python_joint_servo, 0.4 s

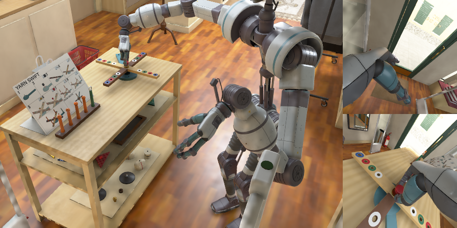R joints 27 84 -35 64 133 -72 -96, 482 -770 105, 3 3 -100, 52 85 4, 20, tips 21 30 153, 22 86 155, 9 55 79. L joints 28 31 6 136 18 -97 95, 619 341 383, 70 -44 -57, -47 -87 10, 119, tips 21 14 152, 30 -130 154, 6 -130 154. Torso joints 560. Base. Camera 1029 1157 1182, -33 -72 -61, -91 41 1
right.servo_j([0.474, 1.458, -0.607, 1.109, 2.327, -1.250, -1.670])
right.gripper.move(0.020)
right.move_thumb(0.021, 0.030, 0.153)
right.move_index(0.022, 0.086, 0.155)
right.move_middle(0.009, 0.055, 0.079)
left.servo_j([0.483, 0.544, 0.113, 2.382, 0.319, -1.693, 1.663])
left.gripper.move(0.119)
left.move_thumb(0.021, 0.014, 0.152)
left.move_index(0.030, -0.130, 0.154)
left.move_middle(0.006, -0.130, 0.154)
torso.move(0.560)
base.move(0.000, 0.000, 0.000)

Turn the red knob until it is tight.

right.servo_j([0.800, 1.235, -0.627, 0.865, 1.927, -1.794, -2.092])
right.gripper.move(0.025)
right.move_thumb(0.021, 0.027, 0.153)
right.move_index(0.021, 0.090, 0.155)
right.move_middle(0.009, 0.053, 0.089)
left.servo_j([0.481, 0.544, 0.114, 2.382, 0.320, -1.692, 1.663])
left.move_thumb(0.021, 0.013, 0.152)
